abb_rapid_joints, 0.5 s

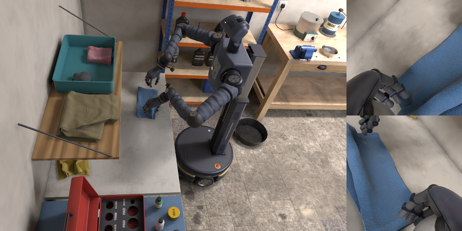R joints 73 51 -95 116 44 -51 49, 497 -132 865, 0 0 -100, 86 51 0, 29, tips 15 25 124, 21 69 126, 4 69 125, -13 70 121, -27 72 109. L joints 75 42 -99 113 34 -66 79, 517 116 851, 0 0 -100, -99 14 0, 46, tips 15 -16 125, 21 -78 126, 4 -78 126, -13 -77 122, -28 -80 110. Torso joints 695. Base. Camera 673 1385 2204, -16 -66 -73, -99 9 13
T_ROB_R: MoveAbsJ [72.8,51.4,-94.9,116.5,44.5,-50.8,48.7], vmax, fine, tool0;
T_ROB_R: g_MoveTo 29.5;
T_ROB_R: Set_thumb [15.3,24.8,124.0];
T_ROB_R: Set_index [21.0,69.0,125.5];
T_ROB_R: Set_middle [3.5,69.5,125.0];
T_ROB_R: Set_ring [-12.7,69.9,121.3];
T_ROB_R: Set_little [-27.5,71.9,108.9];
T_ROB_L: MoveAbsJ [74.6,41.8,-99.3,113.3,34.2,-65.6,79.1], vmax, fine, tool0;
T_ROB_L: g_MoveTo 46.1;
T_ROB_L: Set_thumb [14.8,-16.5,124.6];
T_ROB_L: Set_index [21.1,-77.5,125.7];
T_ROB_L: Set_middle [4.2,-77.6,125.9];
T_ROB_L: Set_ring [-12.9,-77.4,122.1];
T_ROB_L: Set_little [-27.6,-79.7,109.5];
Set_torso [694.7];
Set_base [0.0,0.0,0.0];

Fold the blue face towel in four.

T_ROB_R: g_MoveTo 29.6;
T_ROB_R: Set_thumb [14.9,25.4,124.6];
T_ROB_R: Set_index [20.5,69.3,124.9];
T_ROB_R: Set_middle [3.5,69.6,125.0];
T_ROB_R: Set_ring [-12.7,70.0,121.3];
T_ROB_R: Set_little [-27.4,71.9,108.9];
T_ROB_L: MoveAbsJ [73.2,40.6,-101.3,111.1,31.6,-63.6,80.8], vmax, fine, tool0;
T_ROB_L: g_MoveTo 46.3;
T_ROB_L: Set_thumb [14.9,-16.3,124.6];
T_ROB_L: Set_index [21.1,-77.7,125.6];
T_ROB_L: Set_middle [4.2,-77.7,125.8];
T_ROB_L: Set_ring [-12.9,-77.5,122.1];
T_ROB_L: Set_little [-27.5,-79.9,109.5];
Set_base [0.1,0.0,0.0];
